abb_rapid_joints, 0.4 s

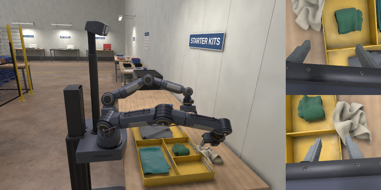R joints 24 63 20 36 -3 86 -103, 640 -286 997, 0 57 -82, 100 0 0, 51. L joints -16 66 -6 43 12 74 -89, 630 -16 1015, -7 -42 -90, -98 17 0, 98. Torso joints 582. Base. Camera 100 -1144 1594, 16 94 -30, 99 -16 2
T_ROB_R: MoveAbsJ [23.5,62.5,19.6,36.1,-2.8,86.2,-103.3], vmax, fine, tool0;
T_ROB_R: g_MoveTo 51.1;
T_ROB_L: MoveAbsJ [-16.3,65.9,-6.3,43.3,11.8,74.2,-89.3], vmax, fine, tool0;
T_ROB_L: g_MoveTo 98.2;
Set_torso [581.7];
Set_base [0.0,0.0,0.0];

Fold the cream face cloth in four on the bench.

T_ROB_R: MoveAbsJ [23.6,61.7,19.6,37.4,-2.8,85.6,-103.2], vmax, fine, tool0;
T_ROB_L: MoveAbsJ [-16.3,65.1,-6.3,44.4,11.8,73.7,-89.5], vmax, fine, tool0;
Set_base [39.3,-64.4,0.1];
